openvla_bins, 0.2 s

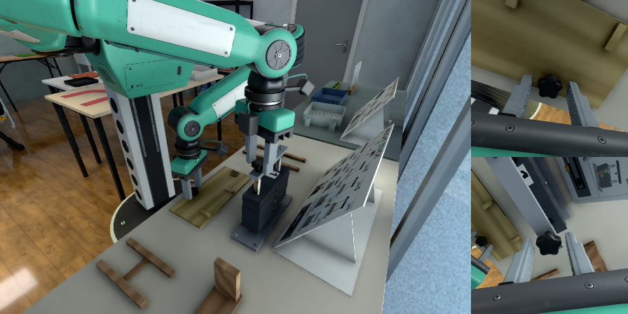R 49 11 472, -1 85 53, 60 42 -68, 40. L -124 94 673, 0 85 53, -37 49 -79, 45. Base. Camera 462, 1 -85 -53

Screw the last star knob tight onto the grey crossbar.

128 128 127 129 50 79 93 128 128 128 128 128 128 104 128 128 128
